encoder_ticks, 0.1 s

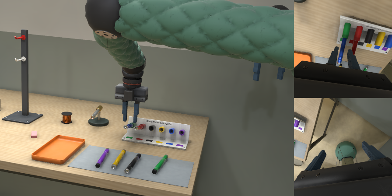R joints 86 39 -80 120 -89 98 -99, 637 -70 272, 0 0 -100, 0 -100 0, 110. L joints 100 49 -119 90 97 -68 -4, 846 371 86, 0 -1 -100, -67 -75 1, 28. Torso joints 692. Camera -300 962 509, 84 -48 -26, -48 -88 7
3030,2491,1135,3416,1034,3161,923,110,3180,2604,692,3071,3149,1278,2006,28,692

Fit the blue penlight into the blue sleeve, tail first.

3030,2492,1135,3418,1033,3161,923,110,3166,2599,685,3063,3141,1296,2007,28,692
